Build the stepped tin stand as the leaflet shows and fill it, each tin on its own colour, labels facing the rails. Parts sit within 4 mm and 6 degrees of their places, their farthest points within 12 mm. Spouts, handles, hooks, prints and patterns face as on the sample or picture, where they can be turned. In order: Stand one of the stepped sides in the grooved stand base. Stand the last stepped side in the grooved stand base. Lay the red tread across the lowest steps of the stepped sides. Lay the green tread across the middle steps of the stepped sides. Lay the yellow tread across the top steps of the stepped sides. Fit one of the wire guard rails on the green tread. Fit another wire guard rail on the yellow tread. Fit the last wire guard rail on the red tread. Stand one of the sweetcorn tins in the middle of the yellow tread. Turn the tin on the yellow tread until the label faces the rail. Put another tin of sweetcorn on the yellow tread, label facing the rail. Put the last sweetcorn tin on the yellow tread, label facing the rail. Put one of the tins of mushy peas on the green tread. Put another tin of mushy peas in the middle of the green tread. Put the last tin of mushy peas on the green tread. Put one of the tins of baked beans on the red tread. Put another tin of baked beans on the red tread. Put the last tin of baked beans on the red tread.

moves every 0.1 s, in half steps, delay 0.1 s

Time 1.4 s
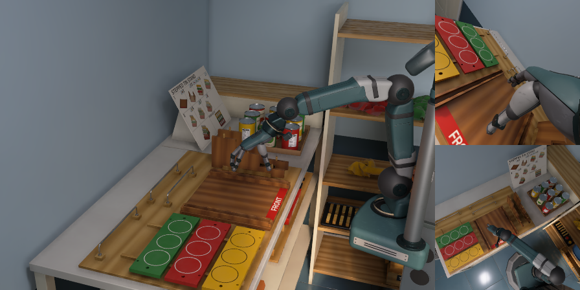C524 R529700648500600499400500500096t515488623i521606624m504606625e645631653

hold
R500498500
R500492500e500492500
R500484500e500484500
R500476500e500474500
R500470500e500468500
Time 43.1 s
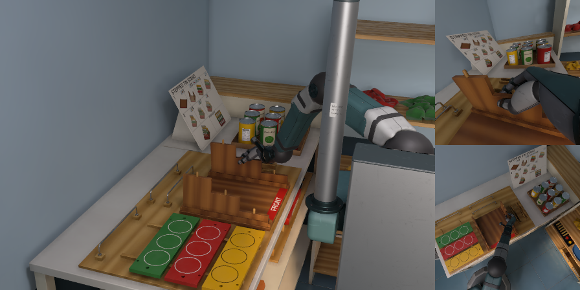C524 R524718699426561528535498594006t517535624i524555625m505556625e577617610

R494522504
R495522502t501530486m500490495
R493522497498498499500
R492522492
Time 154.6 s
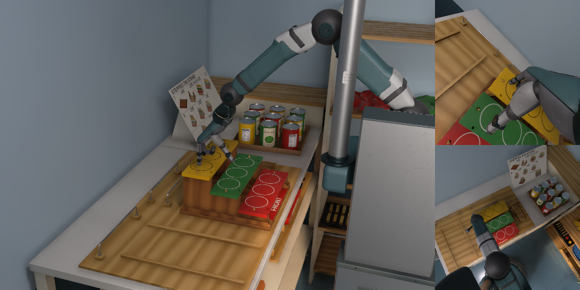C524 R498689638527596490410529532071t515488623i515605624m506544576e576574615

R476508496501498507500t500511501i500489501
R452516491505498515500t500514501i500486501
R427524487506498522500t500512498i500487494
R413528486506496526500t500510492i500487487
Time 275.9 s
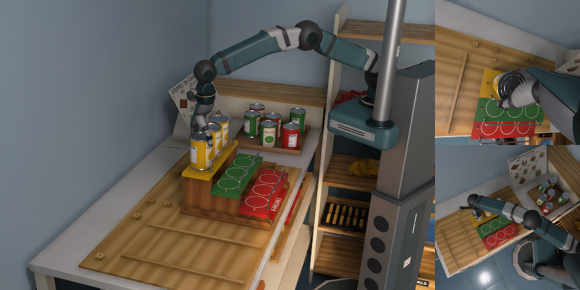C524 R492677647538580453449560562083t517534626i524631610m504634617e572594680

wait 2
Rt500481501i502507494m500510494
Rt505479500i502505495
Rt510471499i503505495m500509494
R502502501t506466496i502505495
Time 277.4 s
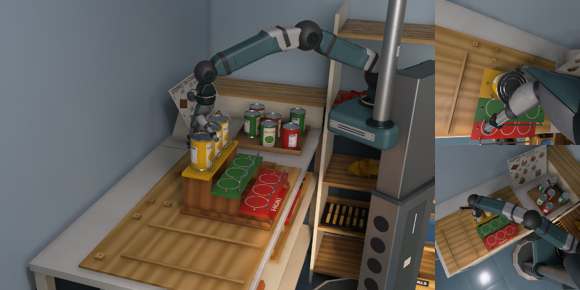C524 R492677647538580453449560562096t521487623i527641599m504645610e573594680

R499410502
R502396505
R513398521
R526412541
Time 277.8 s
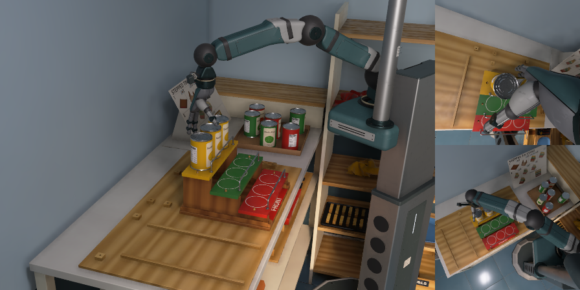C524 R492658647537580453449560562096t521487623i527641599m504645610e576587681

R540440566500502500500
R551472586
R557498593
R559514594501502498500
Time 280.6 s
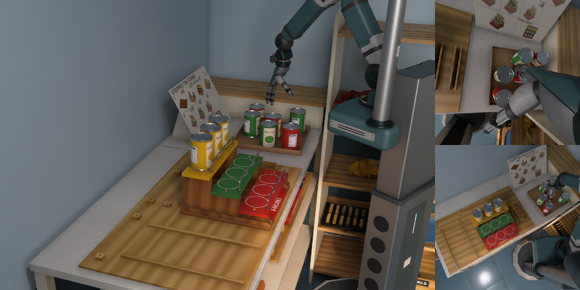C524 R573683778534580450455560566096t521487623i527641599m504645610e614564739

R555528592500502500500
R555528592
R555528592502502501500
R556528590
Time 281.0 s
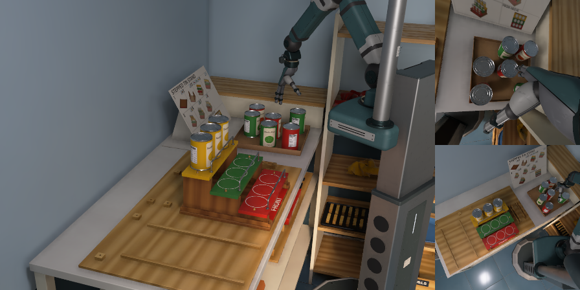C524 R585689798534580450456561566096t521487623i527641599m504645610e617571752

R556528590502502501500
R554528589
R545524575
R533518555500500500500
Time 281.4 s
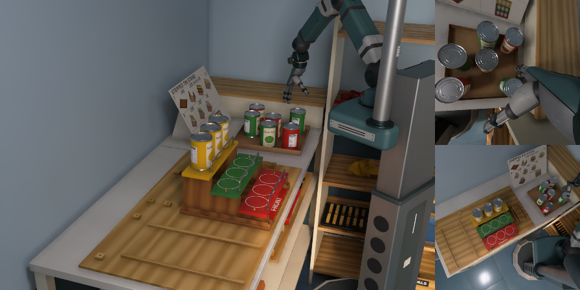C524 R596695816533580449457560567096t521487623i527641599m504645610e621580763

R518508529
hold
hold
hold
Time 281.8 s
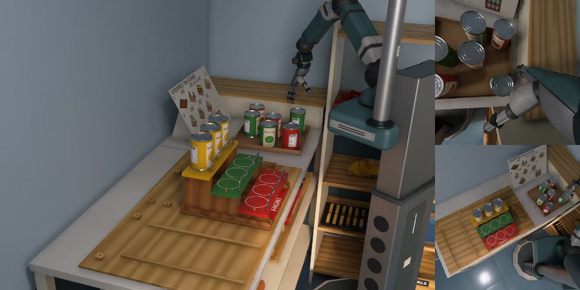C524 R600696822533580449457560567096t521487623i527641599m504645610e622583765

hold
R500522500
R500544500
R500560500
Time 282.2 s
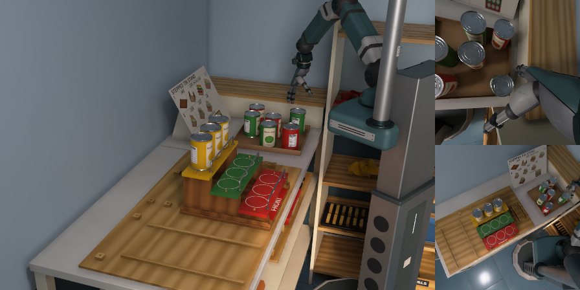C524 R600699822533580449457560567096t521487623i527641599m504645610e621585767

R500566500
R500566500
R500562500
R501550498
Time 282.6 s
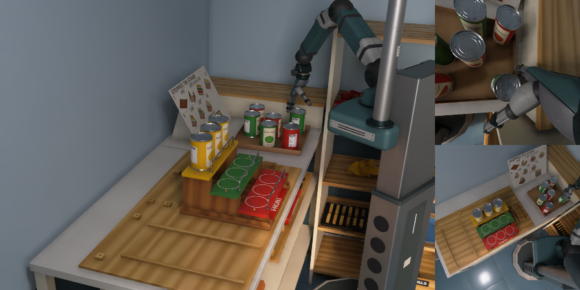C524 R600713822533580449457561567096t521487623i527641599m504645610e620593771

R502536494
R502518496
hold
hold
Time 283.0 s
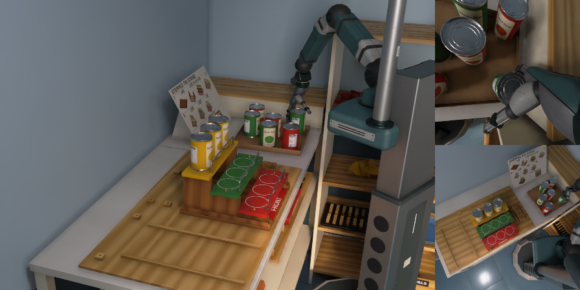C524 R600719821533580449457560567096t521487623i527641599m504645610e619596773

hold
Rt499508502i498496506m500492506
Rt497516503
Rt497532504i498495505m500493505
Rt498534503i499493507m500495503
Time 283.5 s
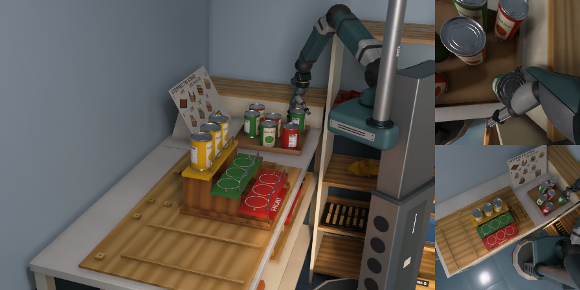C524 R600719821533580449457560567096t518503626i525637604m504638616e619596773

Rt503534500i499493506m500496502
Rt506528497i499493506m500497501
R500500500t506529495i499491507
Rt505528493i499494505
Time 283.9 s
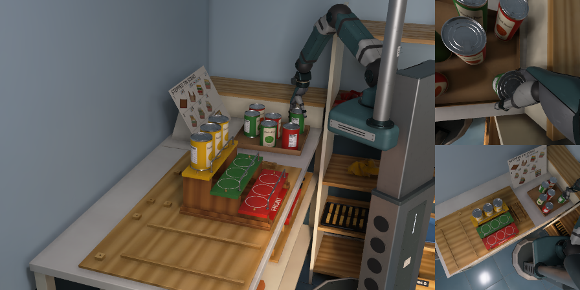C524 R600719821533580449457560567087t520530627i524630610m504633618e619596773

hold
Rt503524493
Rt501523493
Rt500525493
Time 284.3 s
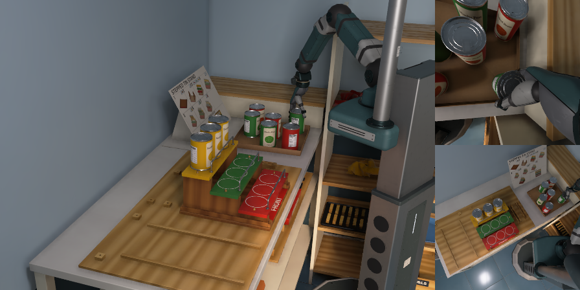C524 R600719821533580449457560567085t520532627i524632609m504633618e619596773

R500498500t500526492
R500486500
R500468500
R499440502
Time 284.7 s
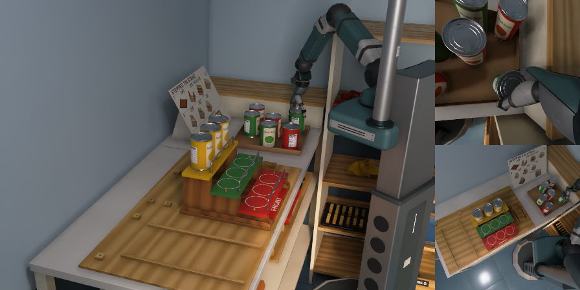C524 R600716821533580449457561567084t518534626i524632609m504633618e620594772

R499418502
R498406499
R496408494
R487416475500504500500
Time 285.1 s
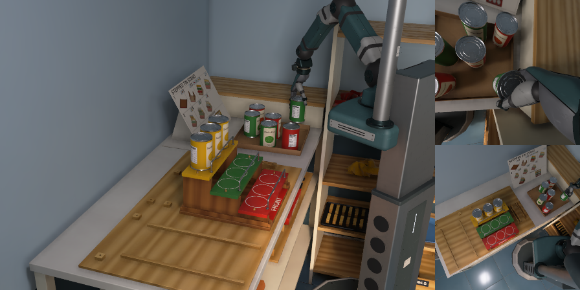C524 R599699821533580449457560567084t518534626i524632609m504633618e622583765

R475428451500506500500
R464450425500506500500
R455470410500508500500
R452482402500510500500
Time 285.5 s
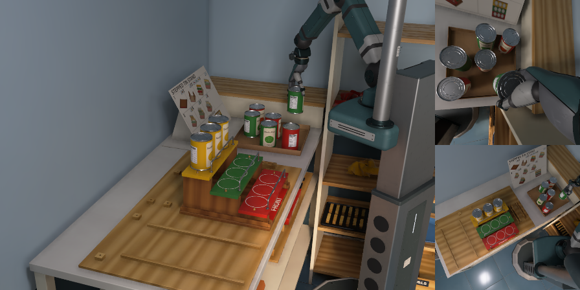C524 R592688806530580448460560569084t518534626i524632609m504633617e620572754

R452486402500510500500
R452486402500508500500
R454486403500508500500
R454484403500510500500
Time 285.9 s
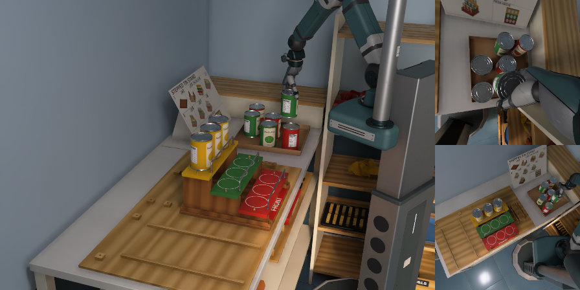C524 R582685786527580446464560571084t518534626i524632609m504633617e617564742

R452484402500510500500
R452484402500508500500
R451486404500508500500
R451486404500510500500
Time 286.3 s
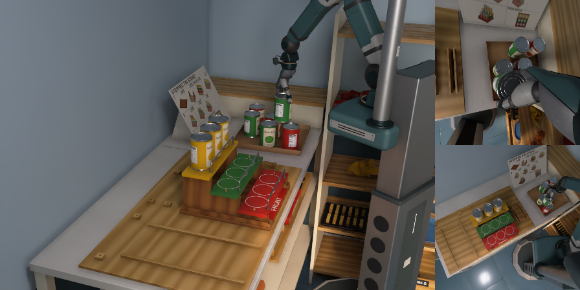C524 R572683765524580444469560573084t518534626i524632609m504633617e615560731

R452486402500510500500
R454484403500510500500
R452484402500510500500
R451484404502510501500
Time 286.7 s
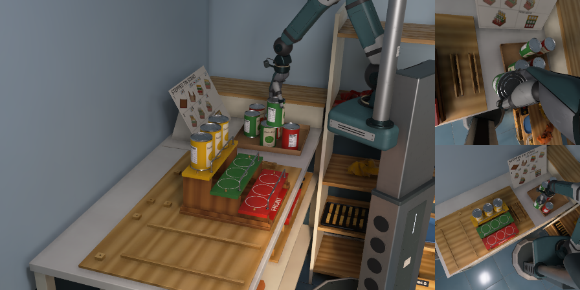C524 R561680744520580443474561575084t518534626i524632609m504633617e614557721

R451486404502508501500
R451486404500508500500
R451484404500510500500
R451484404501510503500
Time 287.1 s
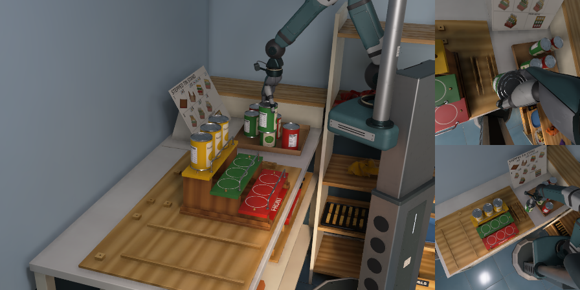C524 R551677724517580442479561577084t518534626i524632609m504633617e611556712

R451484404501510503500
R451484404500508500500
R449486403500508500500
R449486403500510500500
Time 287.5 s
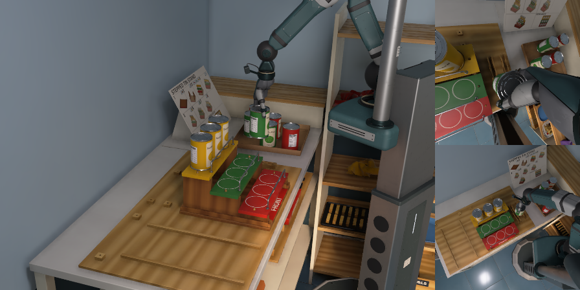C524 R540675703513580441484560578084t518534626i524632609m504633617e608557705

R451486404499510502500
R455490405499508502500
R456496413499508502500
R465512433500506500500
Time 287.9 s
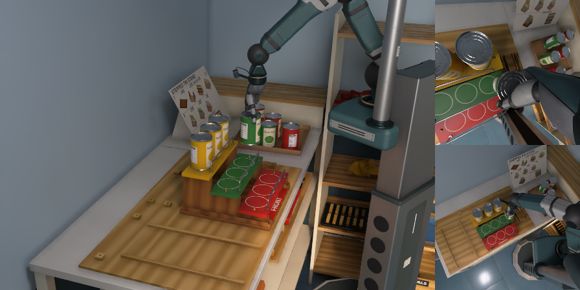C524 R530673683509580440489560579084t518534626i524632609m504633617e603560697

R476526458500504500500
R490522483
hold
hold
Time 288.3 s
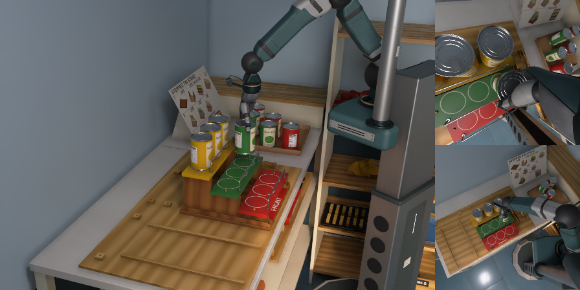C524 R527678677508580440491560579084t518534626i524632609m504633617e598563695

hold
R500508500499504502500
R498518499501506503500
R498532499
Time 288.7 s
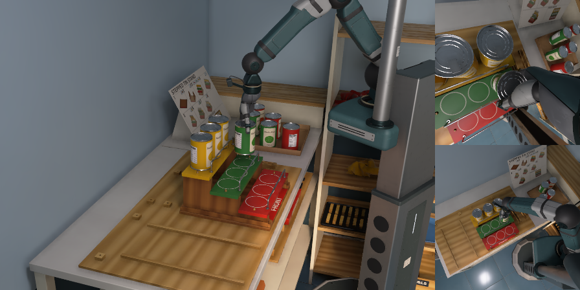C524 R527680677506580440492560579084t518534626i524632609m504633617e597563695

R500540500
R500538500
R502530501
R501522503
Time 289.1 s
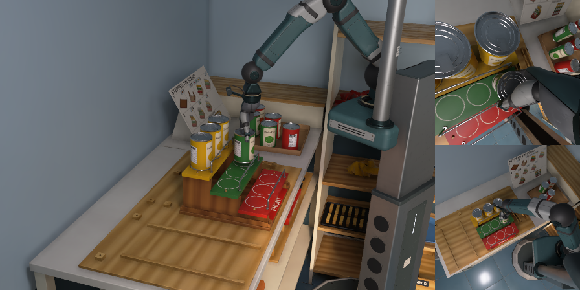C524 R527688677506580440492560579084t518534626i524632609m504633617e593567694

R501514503
R499506502
hold
hold
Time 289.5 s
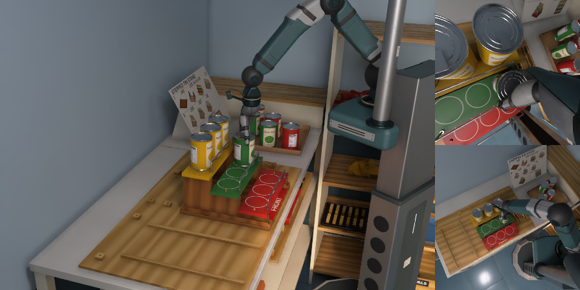C524 R527690677505580440492560579084t518534626i524632609m504633617e592567694

hold
Rt500497501i501505496m500509494
Rt501478500i502506494m500510493
Rt506475500i502506494m500509494
R501500498t508470498i502508492m500505497
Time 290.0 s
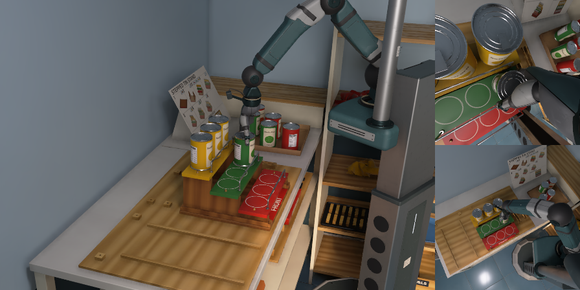C524 R527690677505580440492560579096t518522627i525637604m504642612e592567694

R501502498500500500500t502467494i501505495
Rt497471493i500501499
Rt496480494i500501499
Rt497490496i500502498
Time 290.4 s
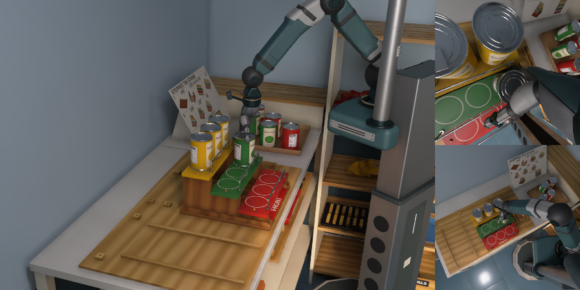C524 R527690677505580440492560579096t521485622i526642599m504646610e591568694

Ri500503496
Ri499504495
Ri499504494
Ri500502498
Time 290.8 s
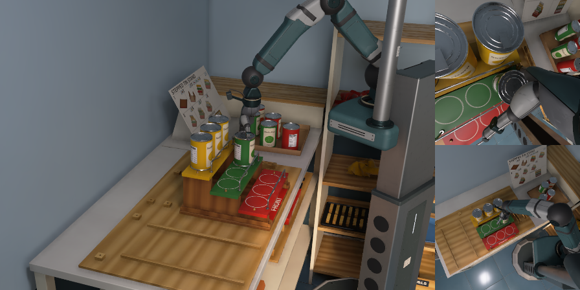C524 R527690677505580440492560579096t519478619i525646595m504646610e591568694

R500494500t501503502i501498502
R501470503t501506503i501498503
R501444507500498500500t501506503i501496504
R508434523500488500500t501505502
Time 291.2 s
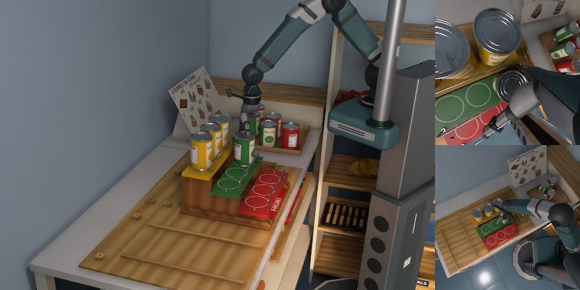C524 R527684678506580440492560579096t520483622i526643598m504646610e595565694

R515442541500478500500
R520466556500468500500t500502501
R523488564500464500500
R524504566501462498500
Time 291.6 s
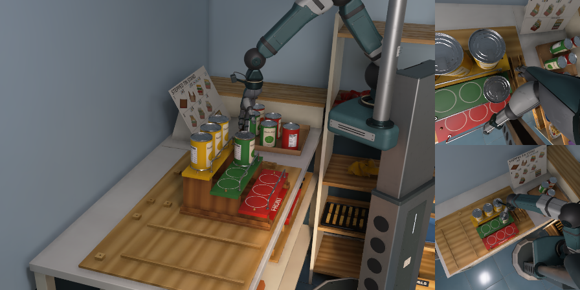C524 R531676688518580443475560576096t520486623i527641599m504646610e601561699

R523508566500462500500t500501500
R524512566500462500500
R524514568500462500500
R524514568500462500500
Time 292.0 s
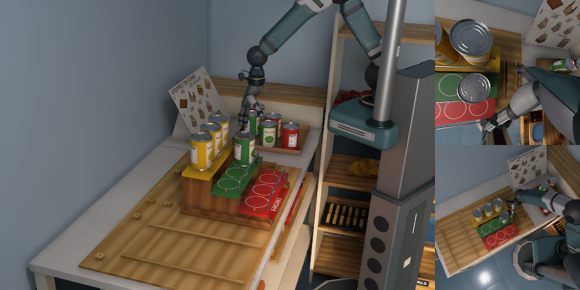C524 R537679703533580450455560567096t521487623i527641599m504646610e602560705

R524514568500462500500
R522514568500462500500
R522514568500462500500
R521514569500462500500
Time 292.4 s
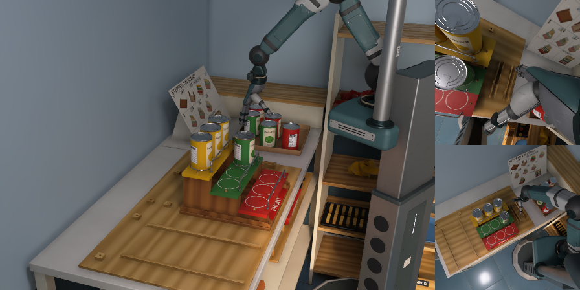C524 R542682718545580461439560552096t521487623i527641599m504646610e601561711

R521514569500462500500
R521514569500460500500
R522514568500460500500
R521514569500462500500
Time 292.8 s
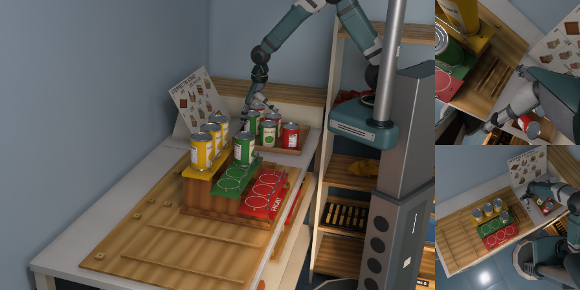C524 R547685733554580475427560533096t521487623i527641599m504646610e600563717

R519516569500462500500
R519514569500462500500
R519514569500462500500
R519514569500462500500
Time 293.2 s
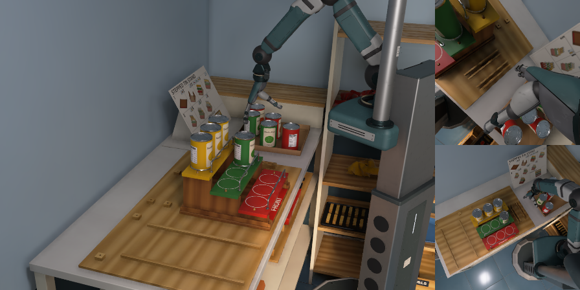C524 R552688748559580491421560512096t521487623i527641599m504646610e599566724

R518514570500462500500
R517514568500462500500
R517514568500460500500
R517514568500460500500
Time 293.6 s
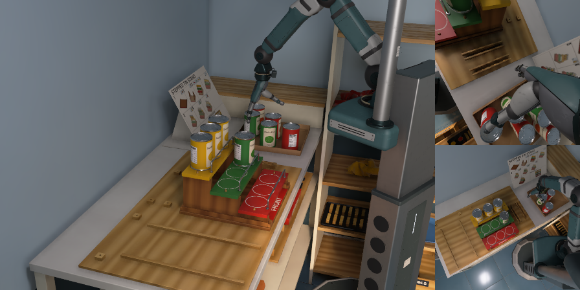C524 R555691763560580508421560489096t521487623i527641599m504646610e599569731

R517514570500462500500
R517514568500462500500
R515514567500462500500
R515514567500462500500
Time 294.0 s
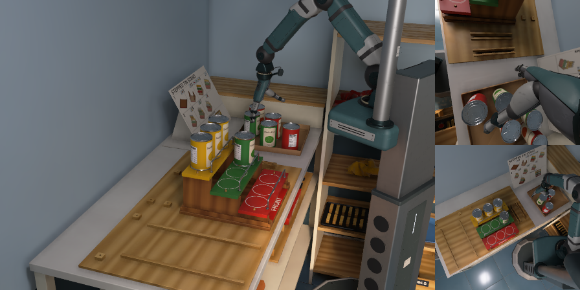C524 R559694778555580524427560468096t521487623i527641599m504646610e599573738

R514514564500464500500
R512512555500468500500
R509508541500476500500
R506504522502486501500
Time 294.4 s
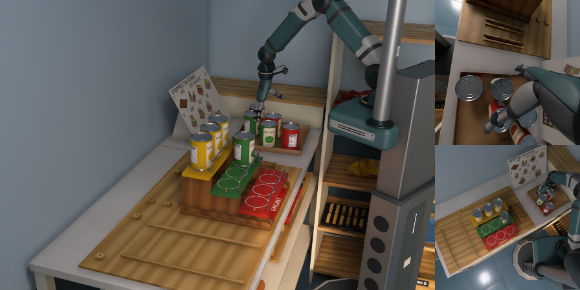C524 R561696790549580536436560452096t521487623i527641599m504646610e599576744

hold
R500500500500500500500
hold
hold
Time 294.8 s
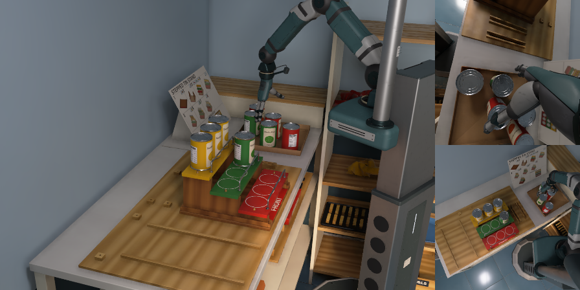C524 R561697791548580537437560451096t521487623i527641599m504646610e599577745

R500522500
R501544498
R500560500
R500564500
